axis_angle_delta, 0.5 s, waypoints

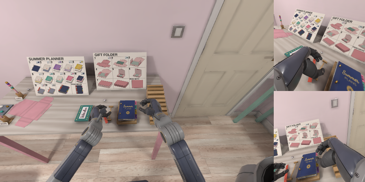R 481 -63 178, 49 62 -61, 85 -48 20, 13, tips 15 33 124, 24 61 126, 6 61 125, -10 40 66, -21 39 60. L 535 148 86, 60 -46 -66, -68 -73 -10, 30, tips 15 -24 124, 24 -69 125, 7 -70 125, -10 -40 66, -21 -39 60. Base. Camera 113 -5 664, 71 -6 -70, -8 -100 0

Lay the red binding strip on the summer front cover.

right position: 0.0 -0.1 0.0; rotation: 0.89 0.38 -0.26 0.1; gripper: 1.4; thumb: 0.0 -0.1 0.0; index: 0.0 0.0 0.0; middle: 0.0 0.0 0.0; ring: 0.0 0.0 -0.1; little: 0.0 0.0 0.0
left position: 0.5 0.9 0.8; rotation: -0.20 0.72 0.66 21.8; gripper: 0.8; thumb: 0.1 -1.7 -0.3; index: -0.1 0.8 -0.1; middle: -0.1 0.8 -0.2; ring: 0.0 0.0 -0.3; little: 0.1 -0.1 -0.3
base: 0.0 0.0 0.0
